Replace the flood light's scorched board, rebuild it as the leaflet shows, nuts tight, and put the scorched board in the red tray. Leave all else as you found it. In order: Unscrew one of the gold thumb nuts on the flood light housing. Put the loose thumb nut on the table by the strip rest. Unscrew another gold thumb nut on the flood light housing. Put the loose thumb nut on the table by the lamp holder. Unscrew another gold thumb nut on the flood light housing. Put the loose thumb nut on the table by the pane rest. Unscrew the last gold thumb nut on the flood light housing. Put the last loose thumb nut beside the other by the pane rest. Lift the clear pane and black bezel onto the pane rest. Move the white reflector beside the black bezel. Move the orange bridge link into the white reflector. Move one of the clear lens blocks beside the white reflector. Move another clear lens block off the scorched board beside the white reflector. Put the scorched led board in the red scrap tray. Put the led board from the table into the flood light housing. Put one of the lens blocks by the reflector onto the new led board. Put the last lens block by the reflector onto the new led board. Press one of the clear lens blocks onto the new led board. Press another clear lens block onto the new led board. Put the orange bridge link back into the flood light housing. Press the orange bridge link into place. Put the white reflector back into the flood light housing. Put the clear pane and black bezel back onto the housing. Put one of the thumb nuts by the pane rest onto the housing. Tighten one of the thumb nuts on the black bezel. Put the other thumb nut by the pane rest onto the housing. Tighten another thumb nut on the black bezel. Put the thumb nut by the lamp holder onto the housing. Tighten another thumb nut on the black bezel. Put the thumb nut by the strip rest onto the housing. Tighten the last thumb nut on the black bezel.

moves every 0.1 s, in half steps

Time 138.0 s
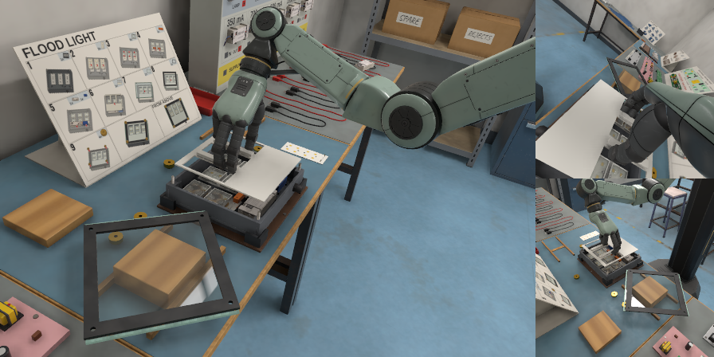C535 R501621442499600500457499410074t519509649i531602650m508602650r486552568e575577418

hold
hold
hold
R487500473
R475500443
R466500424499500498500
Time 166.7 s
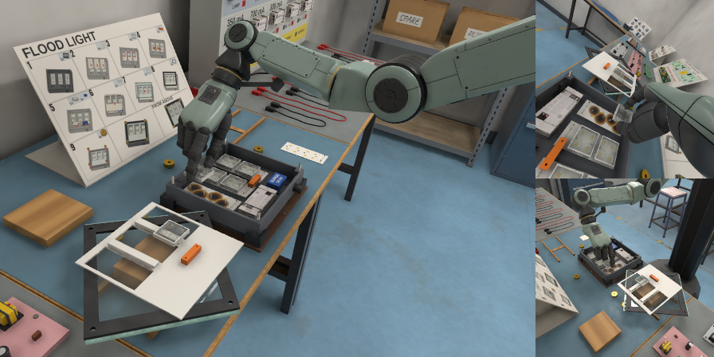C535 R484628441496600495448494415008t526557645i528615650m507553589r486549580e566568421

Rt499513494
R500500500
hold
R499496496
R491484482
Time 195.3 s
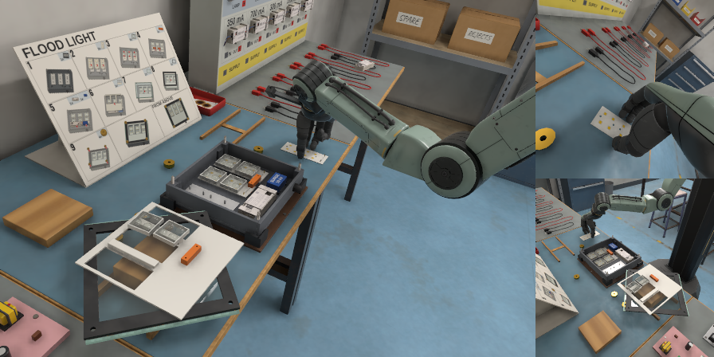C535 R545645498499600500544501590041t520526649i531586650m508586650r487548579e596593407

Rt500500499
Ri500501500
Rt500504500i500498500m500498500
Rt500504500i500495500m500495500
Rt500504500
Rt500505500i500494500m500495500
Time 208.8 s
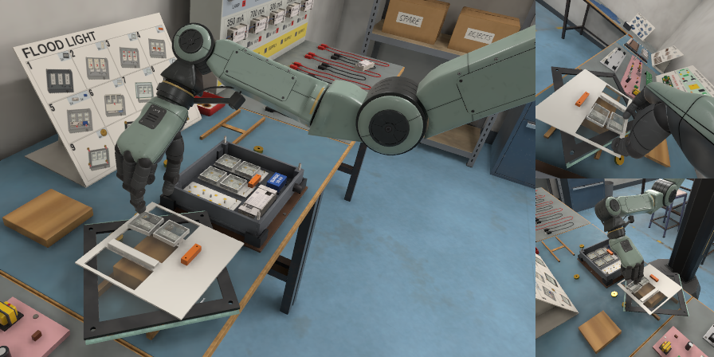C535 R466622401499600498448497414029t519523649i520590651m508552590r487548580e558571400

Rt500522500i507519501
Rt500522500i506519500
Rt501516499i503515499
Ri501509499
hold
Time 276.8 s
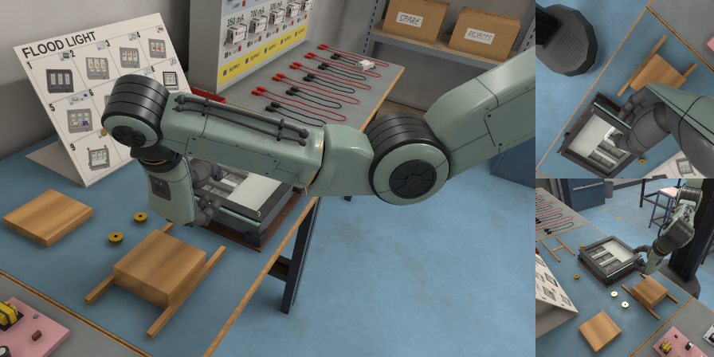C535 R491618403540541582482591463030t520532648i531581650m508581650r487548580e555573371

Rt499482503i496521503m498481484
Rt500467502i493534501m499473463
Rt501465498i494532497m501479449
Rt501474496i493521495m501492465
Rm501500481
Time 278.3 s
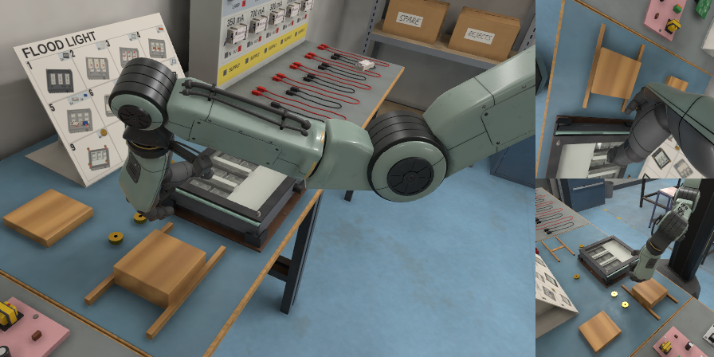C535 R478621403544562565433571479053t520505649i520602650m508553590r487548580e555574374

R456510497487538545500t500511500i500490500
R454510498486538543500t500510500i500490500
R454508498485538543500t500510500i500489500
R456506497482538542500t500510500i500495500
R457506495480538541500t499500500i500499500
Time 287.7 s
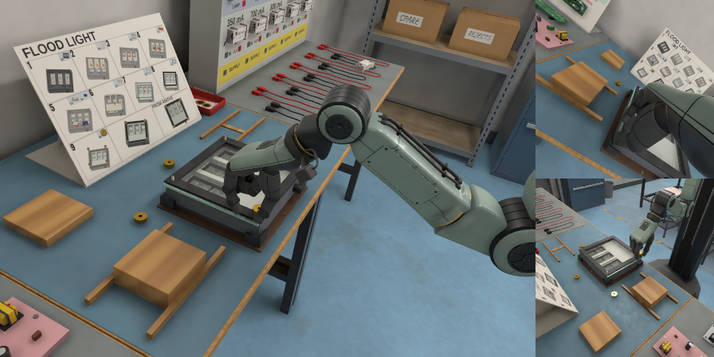C535 R509628403501600500410500544009t521538648i520579649m509553581r487550572e615605376

R547498504t499497500m500500503r500499503
R534500520t498494501i500500501m499500506r500498505
R520502530t499494501i500499500m499500506r500499505
R528504534i499495499m500500503
R532502529i500491498m500500501
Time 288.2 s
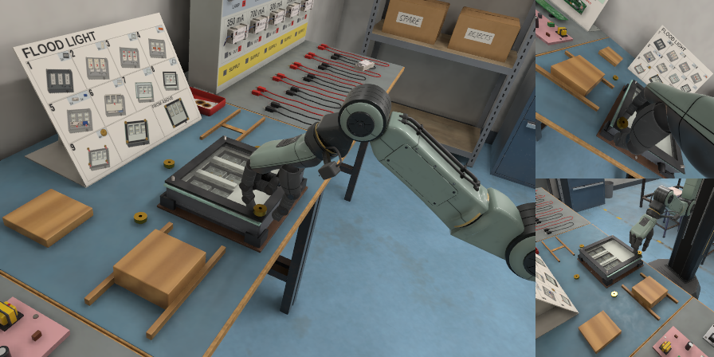C535 R517628408500600500410500543018t520533648i520588651m508552587r487549578e622605375

R510500524i501489498
R479500522i501490498
R455502510i500498500m500500501
R451502496i500502501r500500501
R468498481m500500502
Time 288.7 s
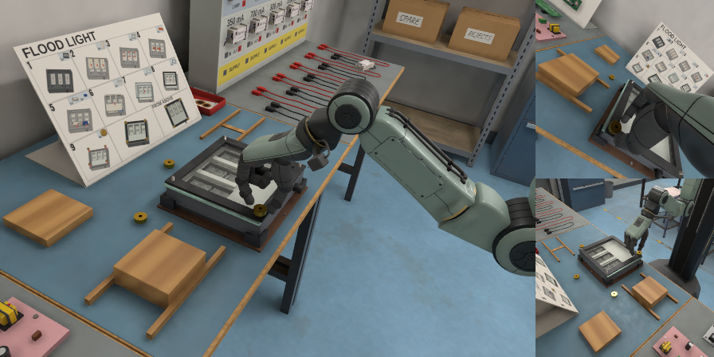C535 R512628412501600500410501544016t518530649i521578650m508552588r487549578e616605377

R482498470
R475500467t505505500
R468500471t506508500i499501500
R490500476t506512499
R521500478t503512498
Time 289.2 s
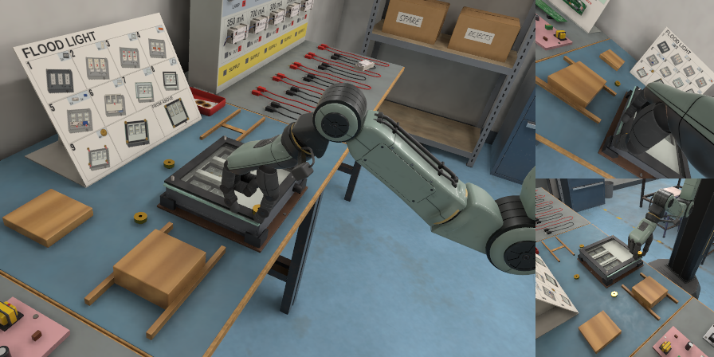C535 R508628404501600501410500544015t521532649i520580650m508552589r487549579e614604377

R544498488t500503499
R549498504t498498500
R532500520t498496501
R518504530r500500501
R525504533i500494499
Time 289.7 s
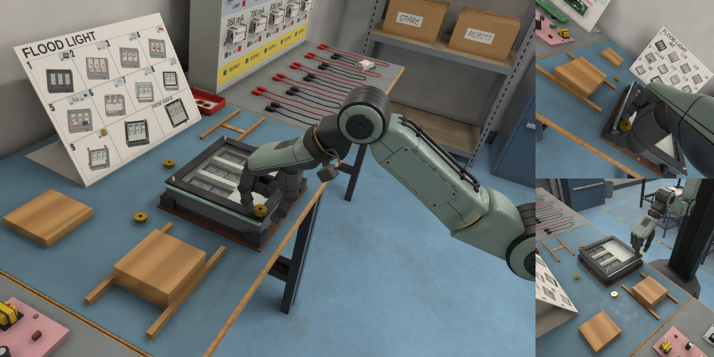C535 R516628406500600500410500543017t520533649i520586651m508552589r487549579e621605375

R532502529i500492499
R511500526i501490499
R479500522i501490498
R457500509i500498500
R453502496i500502500
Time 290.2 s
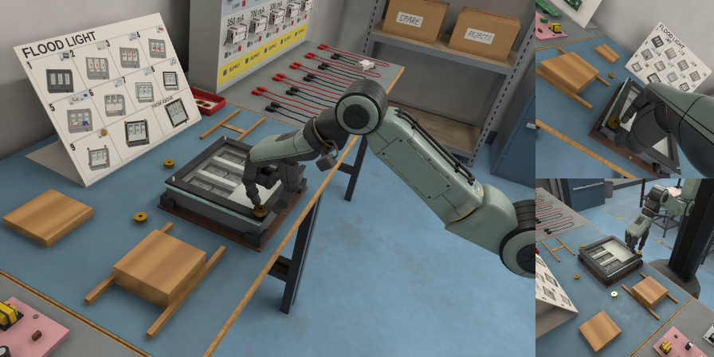C535 R515628412500600500410500544013t520532649i521577650m508552589r487549580e618605377

R466500482
R480498470i500502500
R475498469t506505499
R470500473t508508499
R489500474t507513498
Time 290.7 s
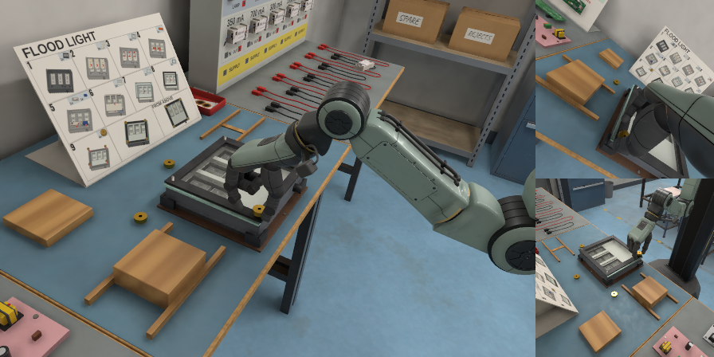C535 R508628406501600500410501543021t519525650i521579650m508552589r487549580e613604377

R521500476t503513498
R544500488t500503499
R549500504t498498501
R532500520t498496501
R518502530
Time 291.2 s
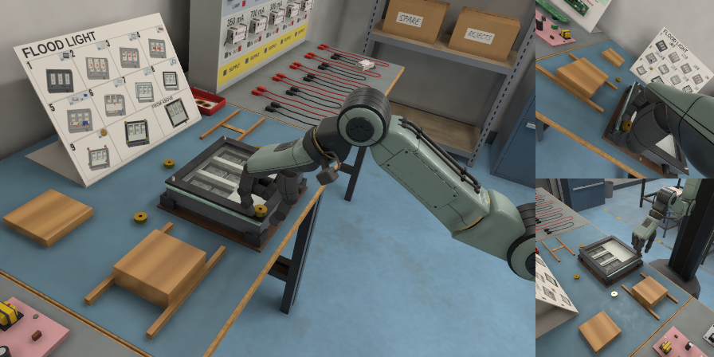C535 R516628404499600500410499543015t520534649i521584651m508552589r487549580e621605375

R526502535t499499500i499495499
R532502529i499492499
R510500524i500490498
R481500524i501490498
R477500516i500498500
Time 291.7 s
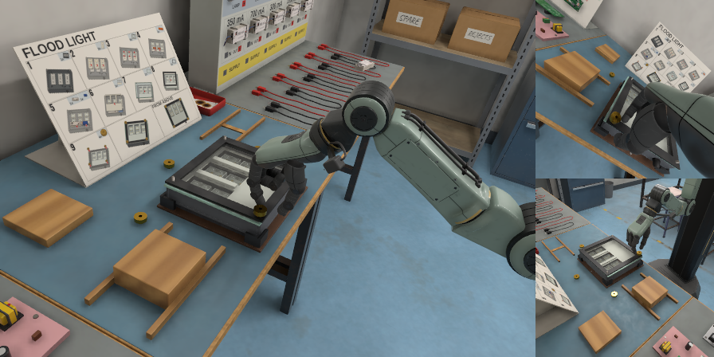C535 R518628412500600500410500544013t520533649i521577649m508552589r487549580e621605376

R489500507i500502501
hold
hold
hold
hold
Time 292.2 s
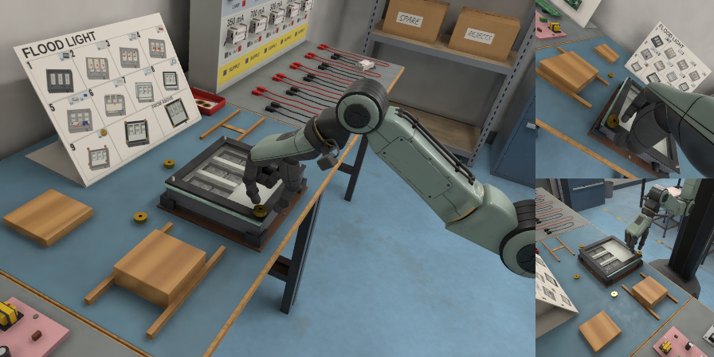C535 R517628413500600500410500544014t520533649i521579650m508552589r487549580e620605376

R498502499
R498502499
hold
hold
R478500495
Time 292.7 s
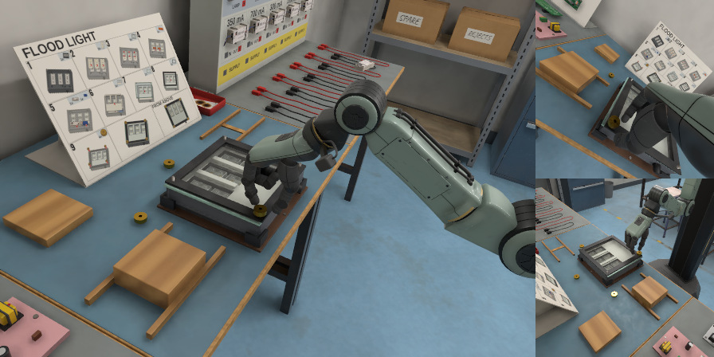C535 R516628413500600500410500544014t520533649i521579650m508552589r487549580e619605376

R462500489
R468500480
R478500471
R473500470t506505500
R470500473t509510500
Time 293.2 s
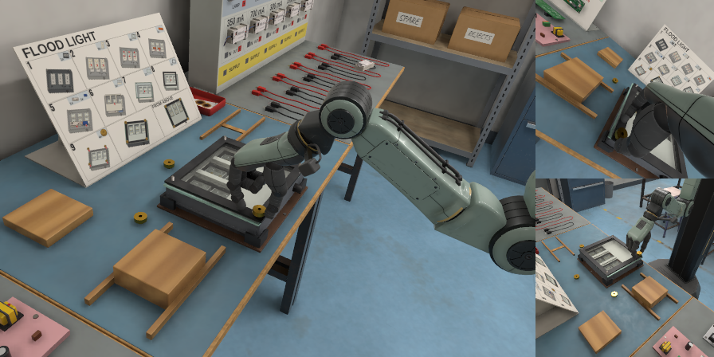C535 R509628407501600500410501543024t515522650i521579650m508552589r487549580e614604377

R491500473t508514499
R521500476t504513498
R543500489t500503499
R547500504t498498500
R534500520t497496501
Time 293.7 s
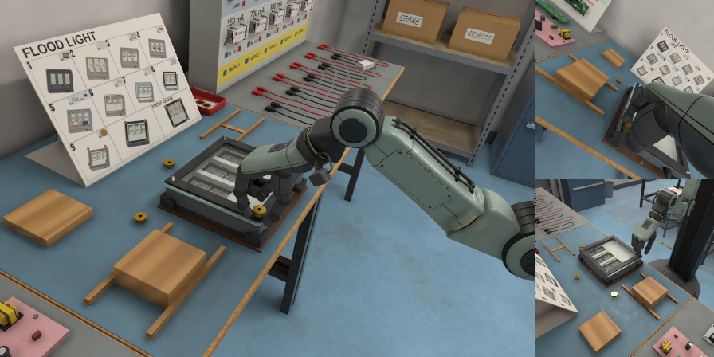C535 R514628403500600500410500544012t521535648i521580650m508552589r487549580e620605375

R518502530t498497500
R525504533
R532502527i499493499
R511500526i500491498
R479500524i500490498
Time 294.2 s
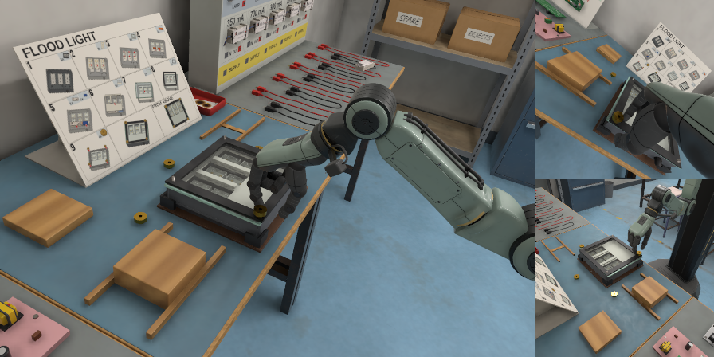C535 R519628410500600500410500544016t520533648i520584651m508552589r487549580e622605375

R456500512i500497499
R451502496i500501500
R468500480
R482498470i500502501
R475500467t506506500
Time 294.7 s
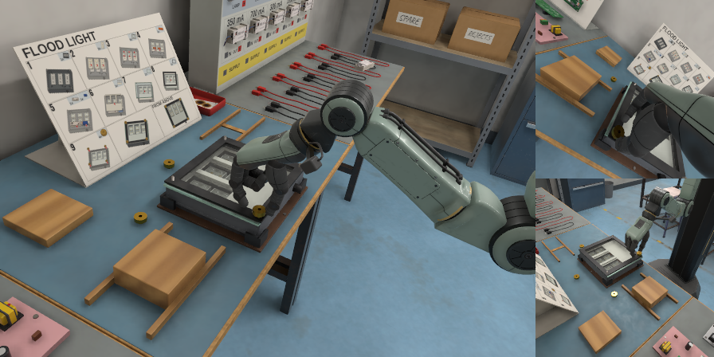C535 R511628409501600500410501544021t513526649i521579650m508552589r487549580e615604377

R468500471t508509500
R489500474t508513499
R521500478t504513498
R544500488t500503500
R549500504t498498500
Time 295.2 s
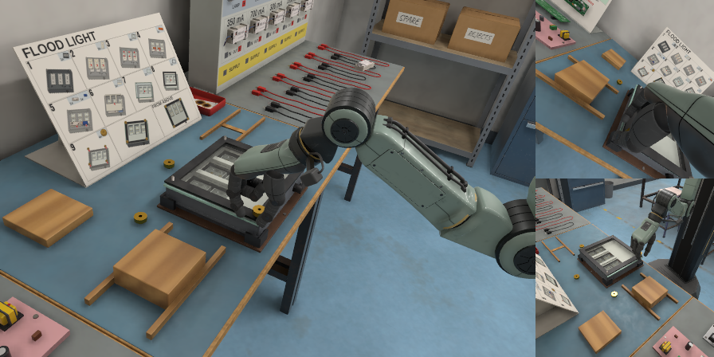C535 R512628403500600500410500544010t522537648i521580650m508552589r487549580e618605375

R532500520t497496501
R518502530t498497500
R525502533i499496499
R532500529i499493498
R511500526i500490498
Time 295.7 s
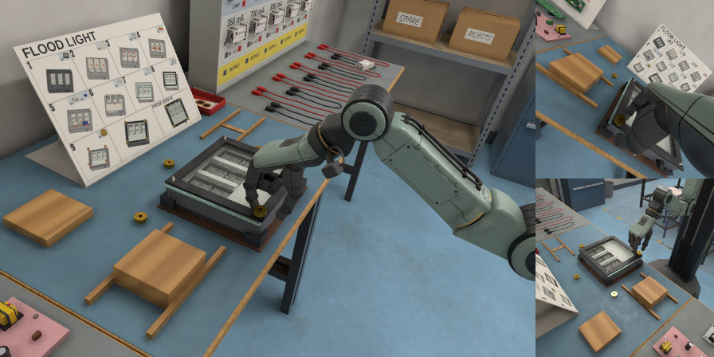C535 R518628409500600500410500543018t520533649i520587651m508552589r487549580e623605375

R477502523i501490498
R455502510i500497500
R453502496i500501500
R468498481i500503501
R480496470
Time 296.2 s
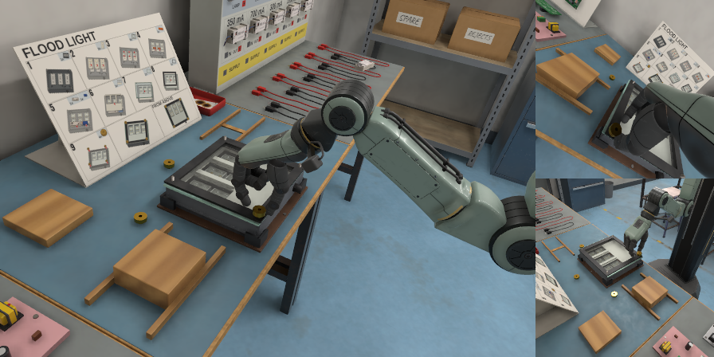C535 R512629412502600501410501544016t517529649i521577650m508552589r487549580e615605377

R469498461t503504500
R459498453t504504500i500502500
R473498443t505505499i500504500
R492498432t506507499
R507498438t506507499i500502500
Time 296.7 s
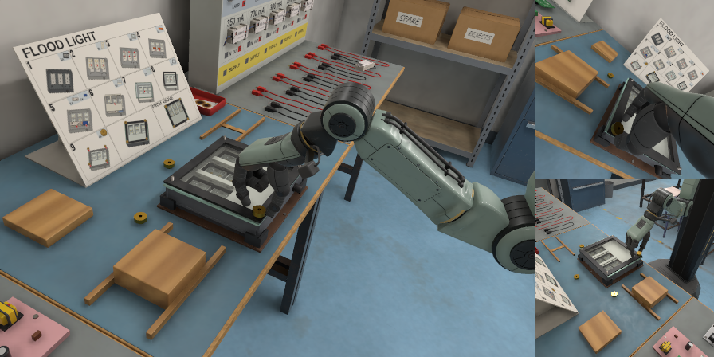C535 R513628410503600504413501549018t519532649i519586651m508552589r487549580e616605376

R512500451491486506500t503504500
R508500475t499499500i502487498
R507498494t498497500i503479498
R516498504i504475497
R525500510i504474496
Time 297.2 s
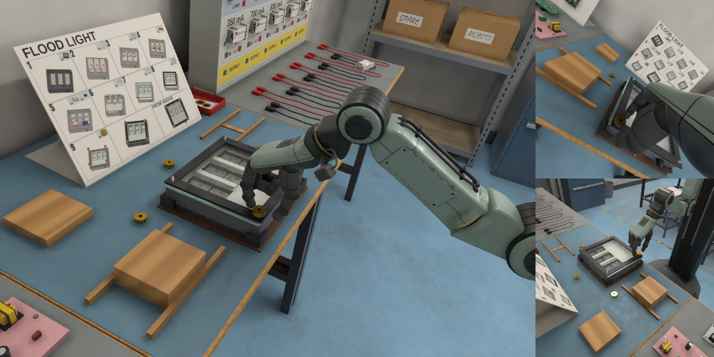C535 R518628408501600501411500546017t520533648i519586651m508552589r487549580e622605375

R505500519i503481496
R484500525498496501500i503482496
R482500517
R493500506i500500501
Ri498510503
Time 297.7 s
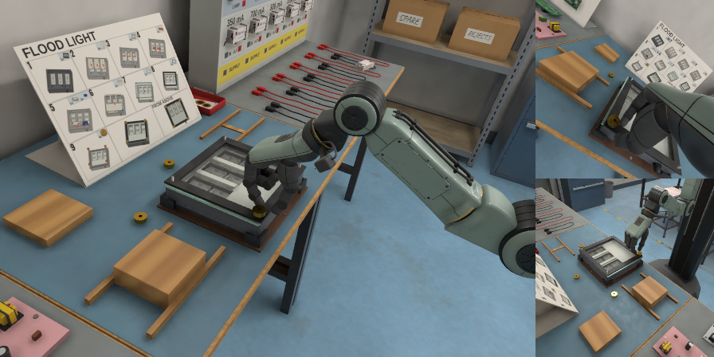C535 R516629413500600500410500544008t520533648i522568647m508552589r487549580e620605376

Ri498511503
Ri499508501
R498500501
R486500495
R468500490
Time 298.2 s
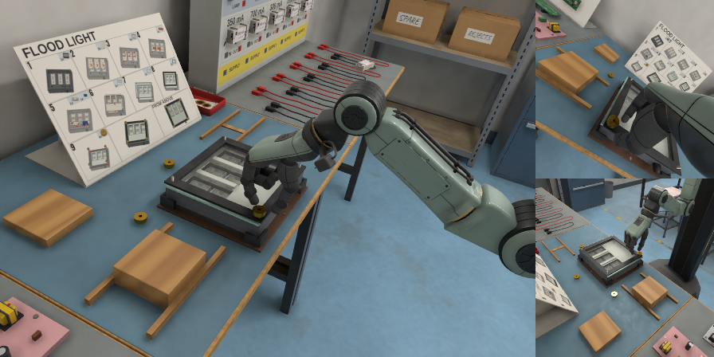C535 R515628413500600500410500544014t520533648i521579650m508552589r487549580e619605377

R464500482
R474500474
R477500469i499501500
R469500469t508507500
R476500473t509512500
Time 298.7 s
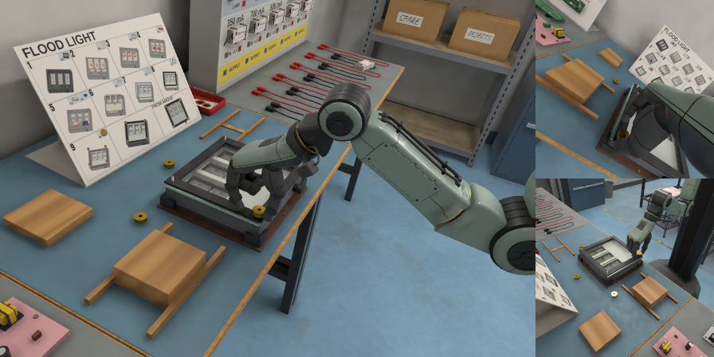C535 R508628406500600500410500544023t517523649i520579650m508552589r487549580e614604377

R506500476t506514499
R535500483t501506499
R548498496t498499500
R540498512t497497500
R524502527t498497500
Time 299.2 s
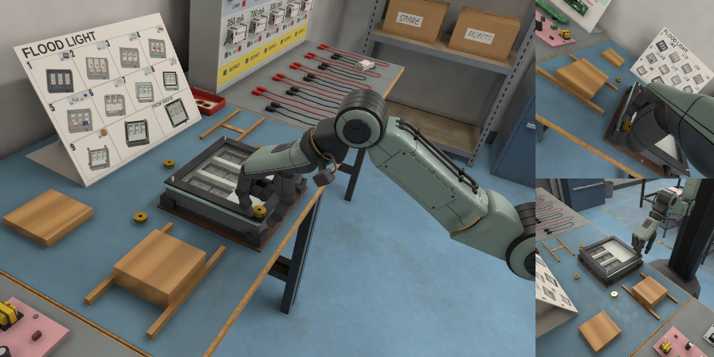C535 R515628403499600500410499544013t520534649i520581650m508552589r487549580e621605375

R521504532
R531502531i500495500
R524500527i500492499
R494500526i501490499
R465502517i501492499
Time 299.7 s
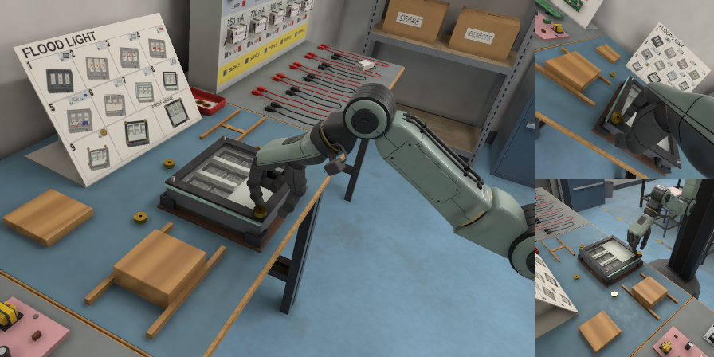C535 R518628411499600500410500544014t520533648i520579650m508552589r487549580e622605376

R451502503i500499500
R460502488i500502500
R477498475
R476496463t502504500i500503501
R460498457t503505500i500503501
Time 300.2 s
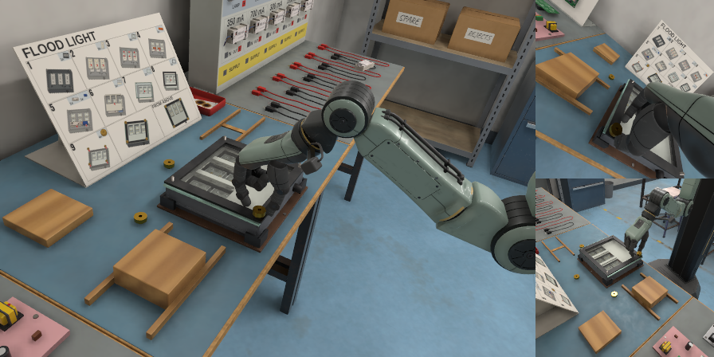C535 R512629411502600502411501546017t517529649i520578650m508552589r487549580e615604377

R462498448t504505500i500503500
R481498435t505507499
R499498432493488506500t506508499i499505500
R490502492501500498500t506507499i501499500 B500500500
R476504502t502502500i502491499
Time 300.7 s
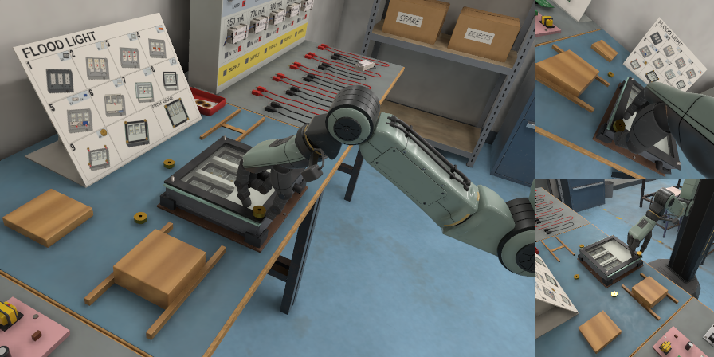C535 R513629410504600504414501552017t521533649i519586651m508552589r487549580e616605376

R483504498498492501500t499502500i501492499
R493502496
Rt500508498i501494499
Rt500509498i501494499
Rt501510498i501493499
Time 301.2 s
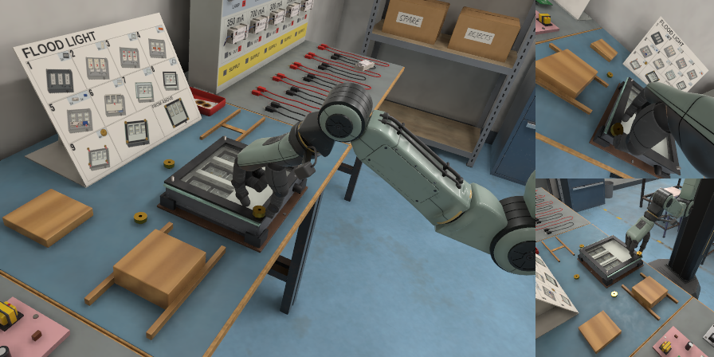C535 R512629411504600504413501550019t519529649i520582650m508552589r487549580e615604377

Rt501510498
Rt502511498i501492499
Rt502512498
R493502489t503512498i501492498
Rt504513498i502492498
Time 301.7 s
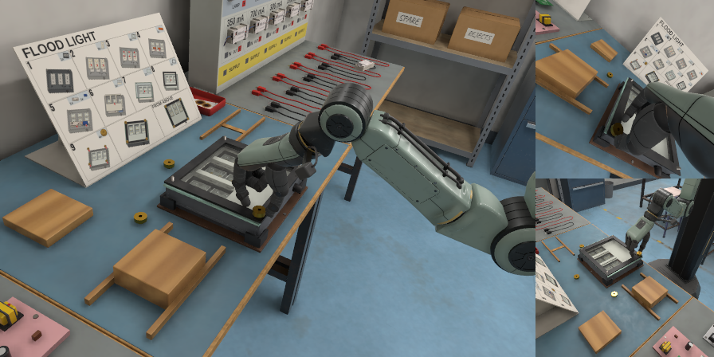C535 R512629411504600504413501550017t517530649i520581651m508552589r487549580e615604377

R494502491
R496498491495494503500t505512498
R499494488491486506500t505513498
R501492481492484508500i502491498
R499492471491488506500t504511497i502489497
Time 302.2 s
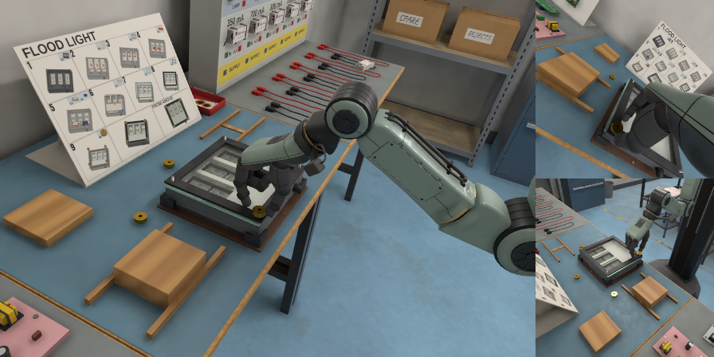C535 R513629411502600502411501546015t519533649i520583651m508552589r487549580e617605377

R496494470
R492494471497492503500i503485497
R489494472t503505498i503484496
R489494472t503504499i503483496
Rt502503499i503482495
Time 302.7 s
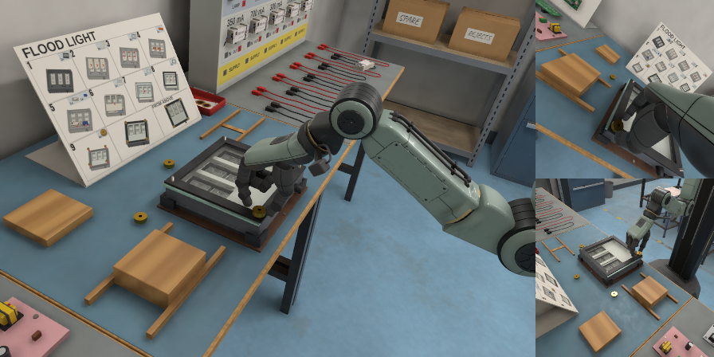C535 R514628410500600501411500545013t520537648i519585651m508552589r487549580e618605376

R490494478i504481495
R492494486t503502500i504480495
R496494493i504479495
R501496502t502502500
R505494513i500498500
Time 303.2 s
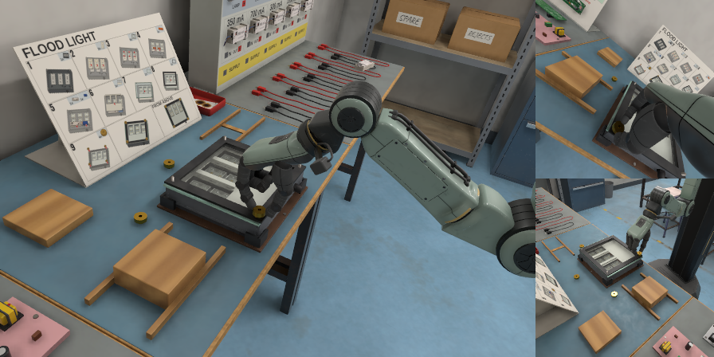C535 R514628410500600500409500542009t521534649i522572648m508552589r487549580e618605377

R508486514i499500500
R507486511498500501500t500503500i499502501
Rt499500500i499506501
Rt498497500i499507501
Rt498496500i499506501
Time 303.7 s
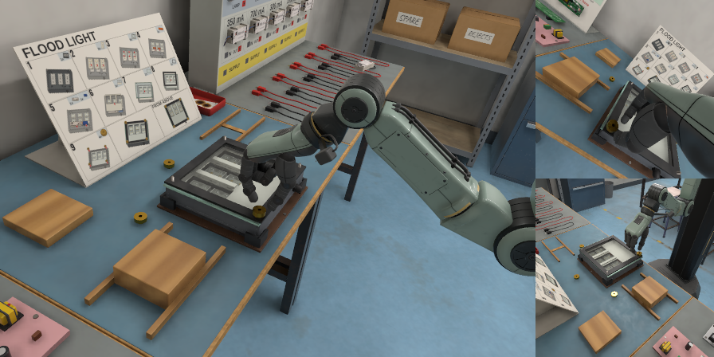C535 R515626412499600498409500542009t522536648i521575649m508552589r487549580e618605377

R500500500
hold
R499500498
R499498498
hold
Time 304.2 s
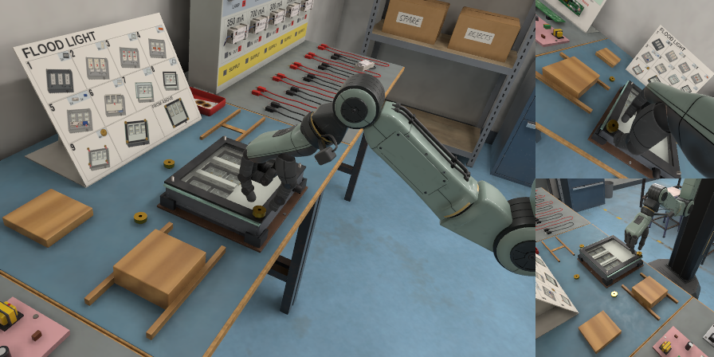C535 R515626412499600498409500542014t520533648i521579650m508552589r487549580e618605377

hold
R499502488502502499500
R498506476504502499500
R496510476
R496510485
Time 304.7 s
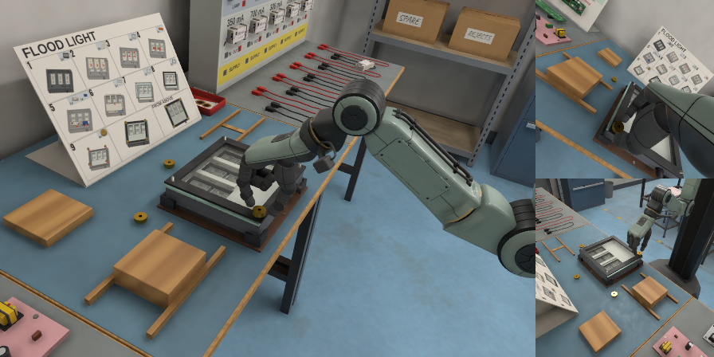C535 R514627408500600500409500542014t520533648i521579650m508552589r487549580e619605376

R498508499500502500500
R496504509
R488500511
R479498506
R474500494
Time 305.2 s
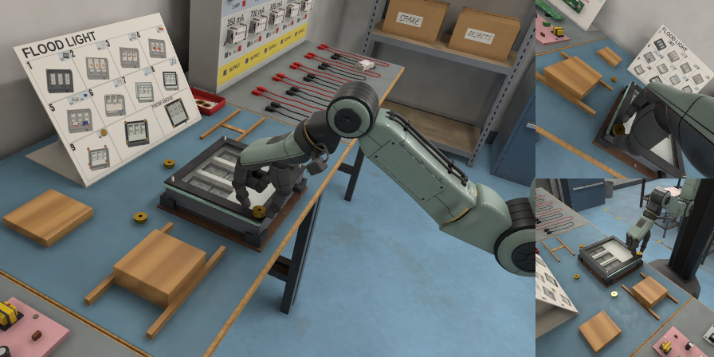C535 R512628409500600500410500543019t519528649i521579650m508552589r487549580e616605377

R475500482t501506499
R477500475t503510499
R484500477t503513499
R514500492t502513499
R545500505
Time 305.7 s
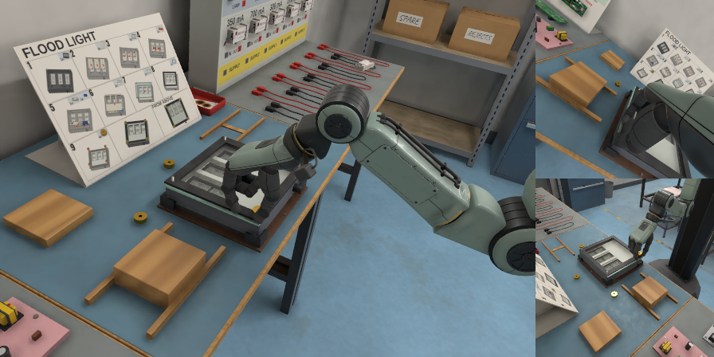C535 R509628405500600500410500543012t521535649i521579650m508552589r487549580e615605376

R549500506t499501500
R537498501t498498500
R527502507t499496500
R526502520t499496500i500492499
R525502524i500488498
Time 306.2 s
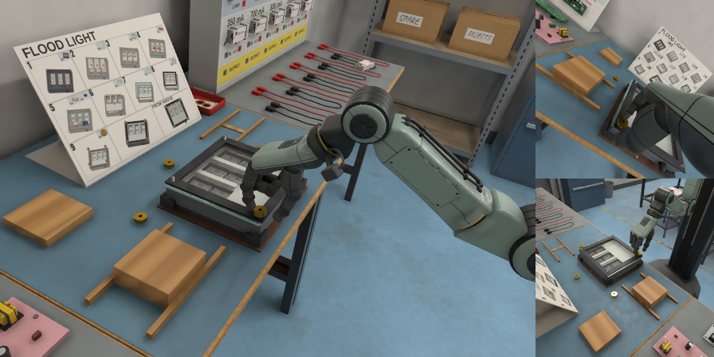C535 R518628407499600500410499543018t520534648i520590651m508552589r487549580e623605375

R518502522i501486498
R485500506i502486498
R453500494i501491498
R448500493
R462500496i500497499
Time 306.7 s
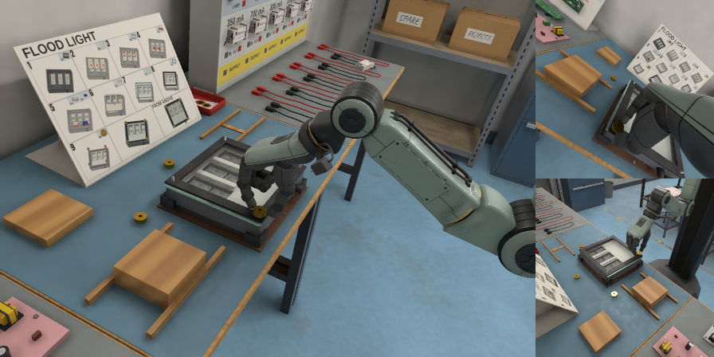C535 R513628410500600500410500543013t519531649i521574649m508552589r487549580e618605377

R473498491i499503501
R476498479t503506500i499505502
R475500476t505510499i499505501
R481502476t506513499
R513500493t504514498
